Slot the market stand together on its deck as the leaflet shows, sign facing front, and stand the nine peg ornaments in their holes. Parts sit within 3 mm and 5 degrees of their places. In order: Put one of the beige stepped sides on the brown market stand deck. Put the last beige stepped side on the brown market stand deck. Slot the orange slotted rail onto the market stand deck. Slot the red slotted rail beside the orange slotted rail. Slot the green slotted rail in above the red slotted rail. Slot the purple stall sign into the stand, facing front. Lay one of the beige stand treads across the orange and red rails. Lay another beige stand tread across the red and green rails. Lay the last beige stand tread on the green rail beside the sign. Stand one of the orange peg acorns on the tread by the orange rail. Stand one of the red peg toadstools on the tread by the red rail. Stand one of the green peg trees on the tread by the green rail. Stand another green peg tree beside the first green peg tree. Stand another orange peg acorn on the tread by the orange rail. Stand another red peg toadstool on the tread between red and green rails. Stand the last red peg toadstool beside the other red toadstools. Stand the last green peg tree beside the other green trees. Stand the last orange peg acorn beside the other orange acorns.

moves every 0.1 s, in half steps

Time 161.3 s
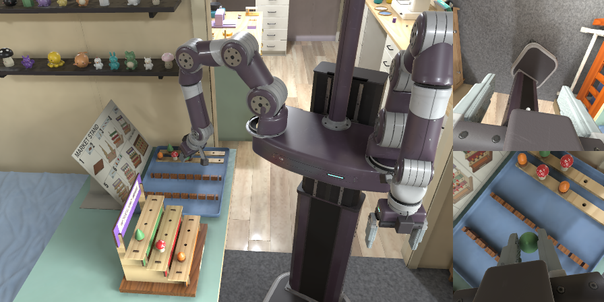C537 R450732552461583540572499570028e470615530 L596691406500600500400500507094e602570433

R486476392498470499500
R486476392499470502500
R487476390499470502500
R487476390498468499500
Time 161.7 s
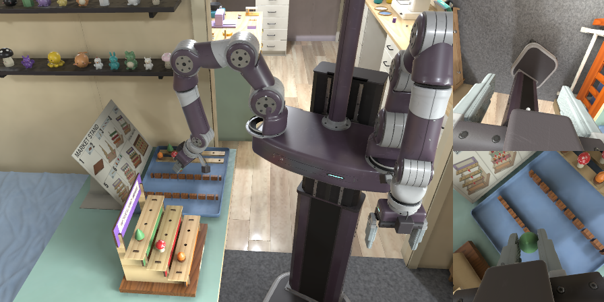C537 R447727529453583531555499584028e469610511 L596691406500600500400500507094e602570433

R486476392498470499500
R484476391498470499500
R479476394497470501500
R477476393498470499500
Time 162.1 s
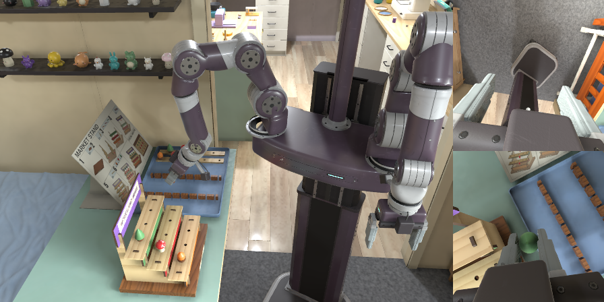C537 R443721506448583520535499594028e472604494 L596691406500600500400500507094e602570433

R474474396498470499500
R470474395498470499500
R468474396498470499500
R468476396500470500500
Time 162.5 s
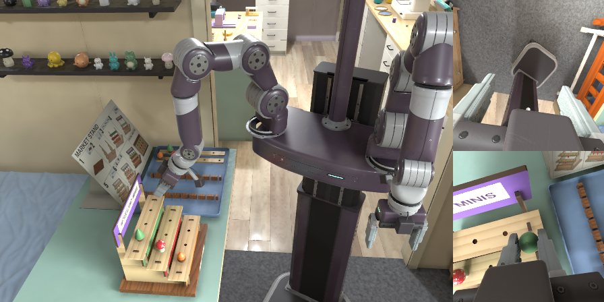C537 R436715483445583508514499599028e477599482 L596691406500600500400500507094e602570433

R465476397499470502500
R466480400497472501500
R474510421498478499500
R483542446498484499500
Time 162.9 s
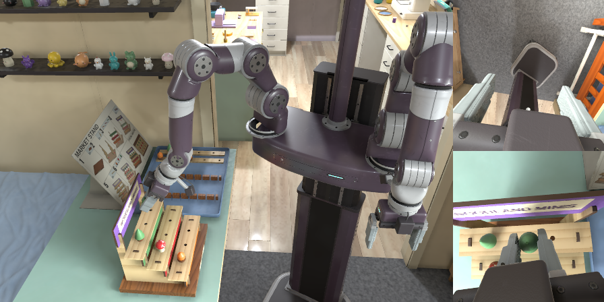C537 R429713463444583498495499600028e478598475 L596691406500600500400500507094e602570433

R491548471
R499534491
R502518501
R503506503500498500500
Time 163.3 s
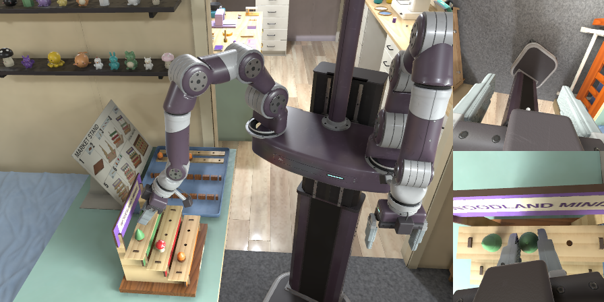C537 R428720459445583495492500600028e475605472 L596691406500600500400500507094e603570433

hold
hold
R502510501502500501500
R502516501
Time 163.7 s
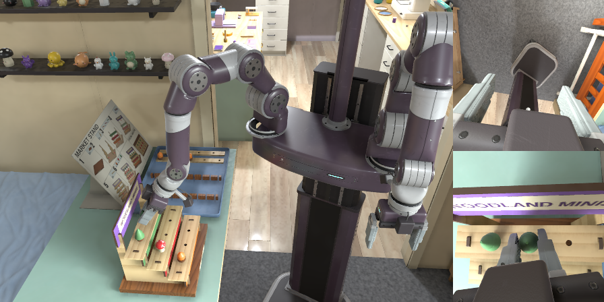C537 R428721459445583496491499600028e475606472 L596691406500600500400500507094e603570432

R502516501502500501500
R501512503
R501510503
R502510501
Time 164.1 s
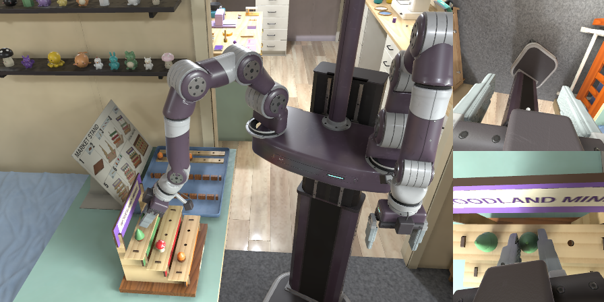C537 R428724459444583496491498600028e474609471 L596691406500600500400500507094e603570433

hold
hold
hold
R501502503500500500513
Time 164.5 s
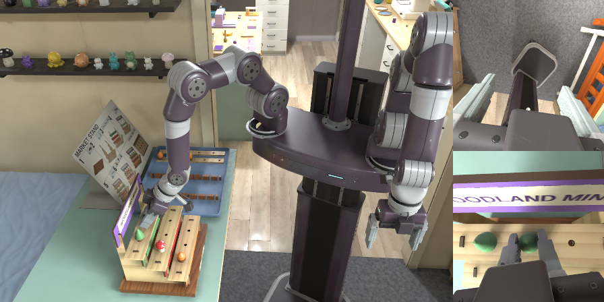C537 R428724459444583496491498600029e474609470 L596691406500600500400500507094e603570432

hold
hold
hold
R504488501
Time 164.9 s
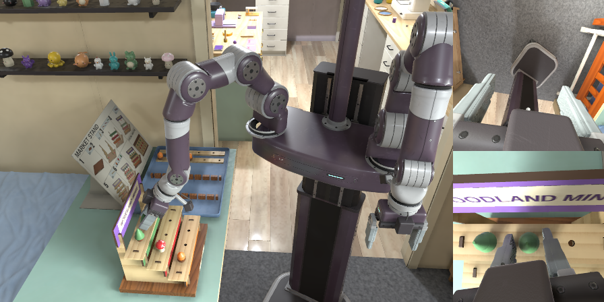C537 R428724459444583497491498600041e474609471 L596691406500600500400500507094e603570433

R504466501
R503440503
R502416507500502500500
R504414527500508500500
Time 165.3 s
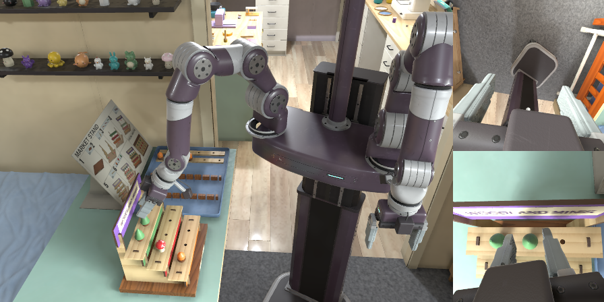C537 R428709460444583497492499600041e478598474 L596691406500600500400500507094e603570433

R509428556498518499500
R510458582499524497500
R511496599499530497500
R513522604501532498503
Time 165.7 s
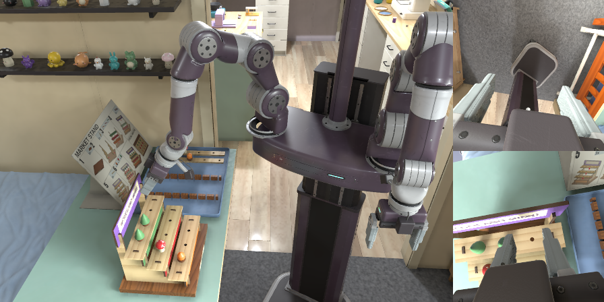C537 R431703478446584505510500599041e481588483 L596691406500600500400500507094e603570432

R513532604501532498500
R515534604499532497500
R515534604498532499500
R517534605500532500500
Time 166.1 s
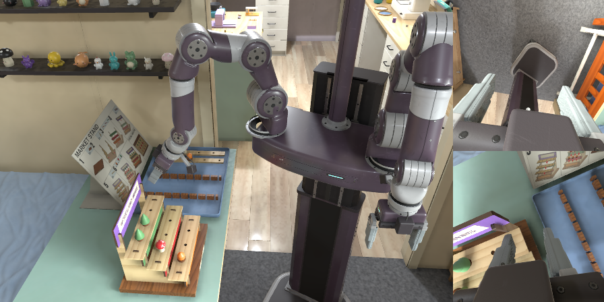C537 R433710500449585516533501594044e477592493 L596691406500600500400500507094e603570432

R517534605501532498500
R517534605501532498500
R518534603500532500500
R518532603500532500500
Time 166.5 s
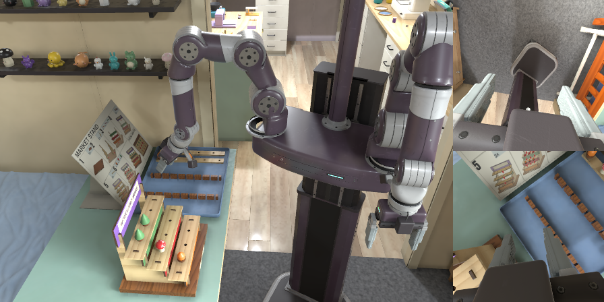C537 R437717522456585527554502584044e472598505 L596691406500600500400500507094e603570432

R517534605499534497500
R517532605499534497500
R518532603501532498500
R519532601501532498503
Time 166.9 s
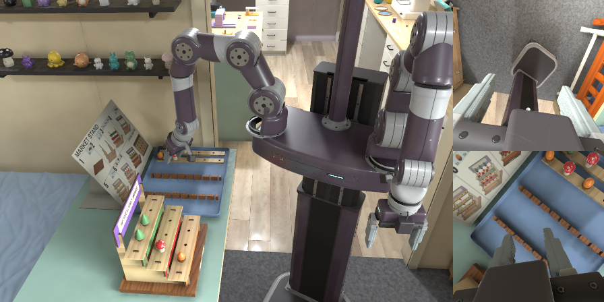C537 R440724545465587535572501569044e470604520 L596691406500600500400500507094e603570432

R519532601501532498500
R519532601501532498500
R519532601500532500500
R520532602500532500500
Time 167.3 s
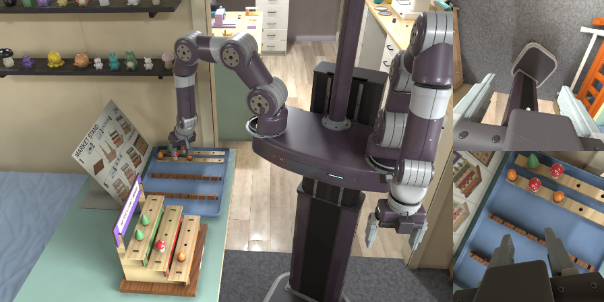C537 R444731566474587541586501550047e470611535 L596691406500600500400500507094e603570432

R521532600499532497500
R519534599499532497500
R519534599501530498500
R516542584501526498500
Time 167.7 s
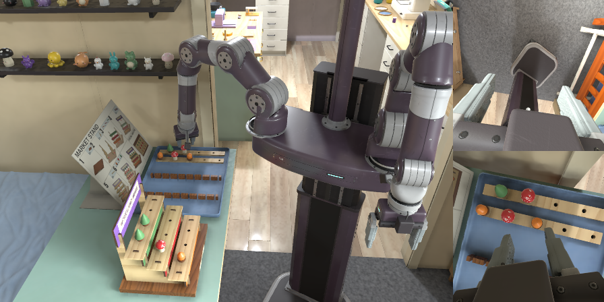C537 R447738588486588545595500530047e471619548 L596691407500600500400500507094e603570432

R512558559500520500500
R508558532502512501500
R505544510
R502526501
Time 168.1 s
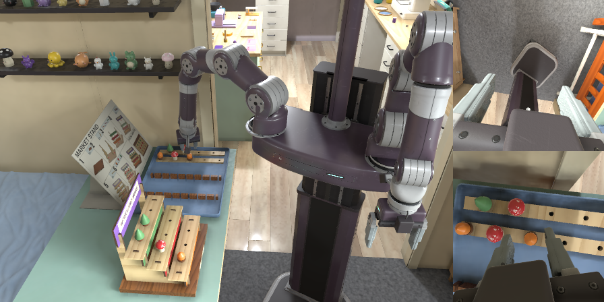C537 R448749594489588546597500523047e470631554 L596691407500600500400500507094e603570432

hold
hold
hold
hold
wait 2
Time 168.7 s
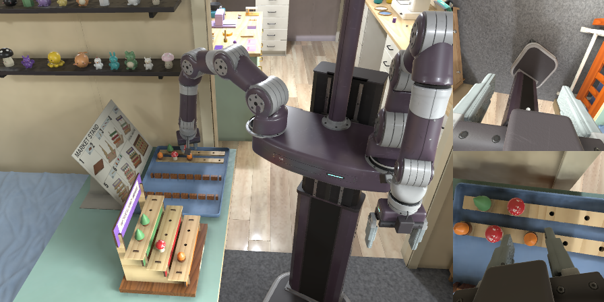C537 R448749594489588546597500523047e470632554 L596691407500600500400500507094e603570432

R501502498
hold
R501500498
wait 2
R503520499500500500494
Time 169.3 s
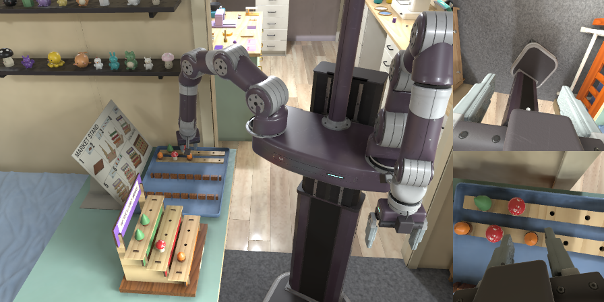C537 R448750594489588546597500523047e470632554 L596691407500600500400500507094e603570432

R503538499500500500491
R503548499
R501548498
R501538498
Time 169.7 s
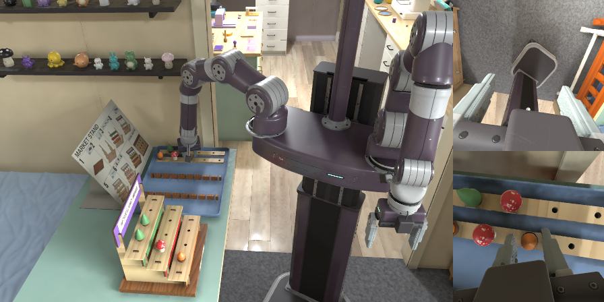C537 R448760594490588546597500523038e470641554 L596691407500600500400500507094e603570432

R501524498
R503512497
hold
hold
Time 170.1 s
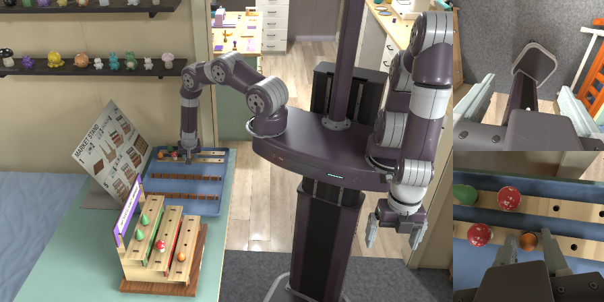C537 R449762593489588546597500523038e470644554 L596691407500600500400500507094e603570432

hold
R500502500500500500462
hold
hold
hold
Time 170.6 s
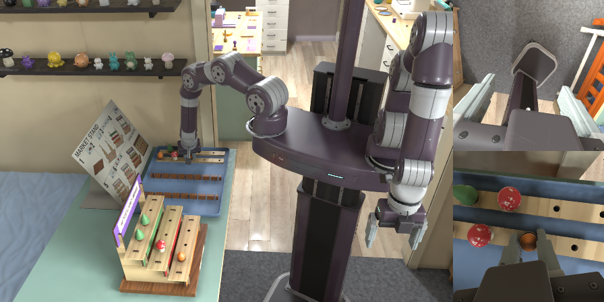C537 R448762594489588546597500523026e470644554 L596691407500600500400500507094e603570432

R503496499
R503474499
R503450492500498500500
R507434473500490500500
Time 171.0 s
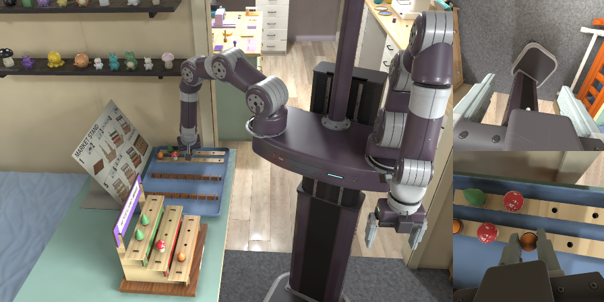C537 R448754592488588546597500525025e470638554 L596691407500600500400500507094e603570432

R514430446500482500500
R519454420500474500500
R521480400500468500500
R522494391500464500500
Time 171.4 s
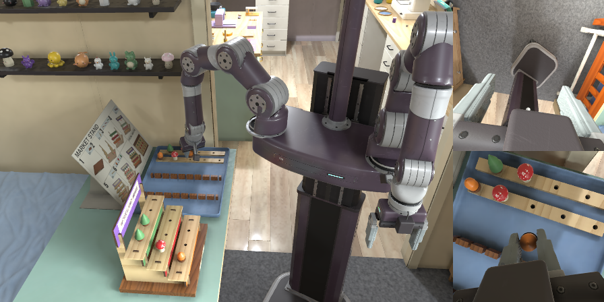C537 R453745574479588543590500544025e471626546 L596691406500600500400500507094e603570432

R523496389498464499500
R523496388498462499500
R523496388500462500500
R525496390499462502500
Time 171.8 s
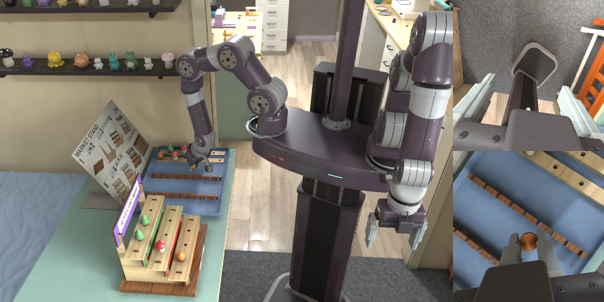C537 R457744554470588537576499565025e470624535 L596691407500600500400500507094e602570433

R525496388497462501500
R526496386497462501500
R525496388498462499500
R526496386500462500500
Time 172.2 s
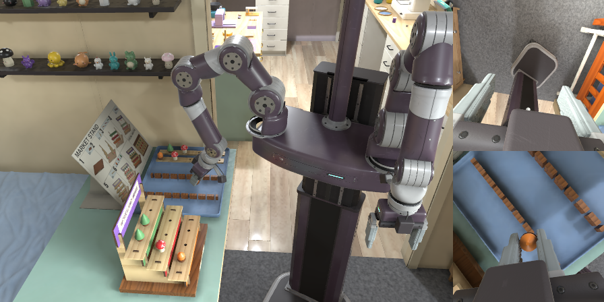C537 R463742527460588526553499585025e467625518 L596691406500600500400500507094e602570433

R524496386499462502500
R521496387497462501500
R518496386498462499500
R509496385498460499500
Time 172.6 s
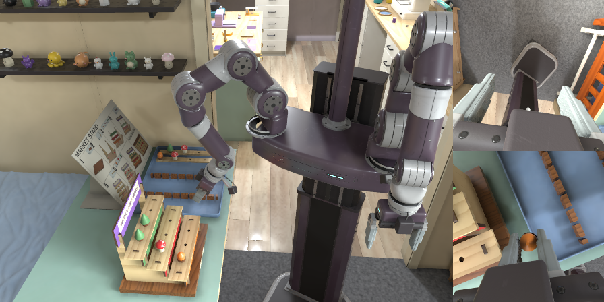C537 R467741503454588514528499596025e470625490 L596691406500600500400500507094e602570433

R501494384498460499500
R492494385498460499500
R484494385498460499500
R476494389498460499500
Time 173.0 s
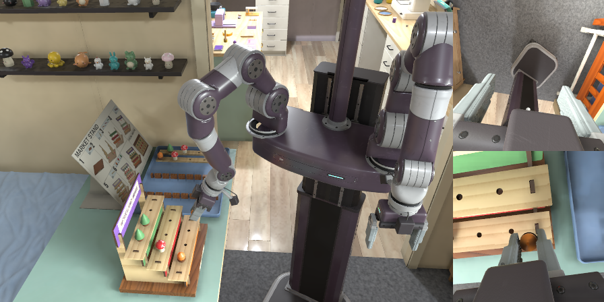C537 R464739478453588500499499600025e479622470 L596691406500600500400500507094e602570433

R473494392498460499500
R473500400500464500500
R475506411499470502500
R486518447497482501500
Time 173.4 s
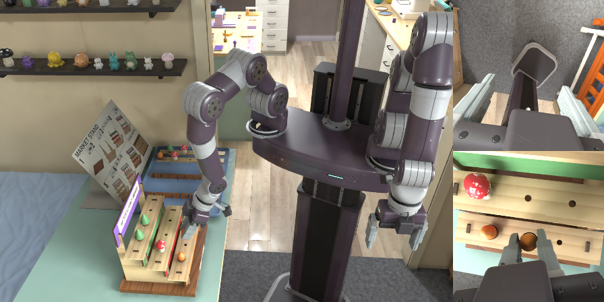C537 R459740458453588489475499597025e483620462 L596691406500600500400500507094e602570433

R496524480498492499500
R501518498
hold
R500502500
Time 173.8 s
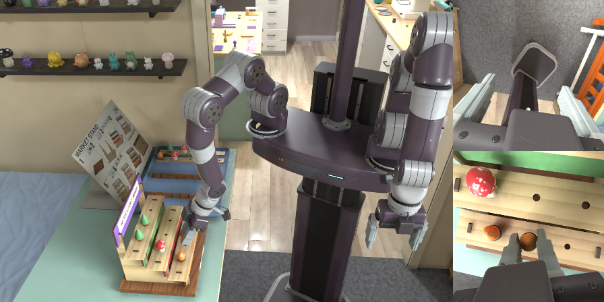C537 R459743457454588488473500596025e482623461 L596691406500600500400500507094e603570433

hold
hold
R502510501
R501516503
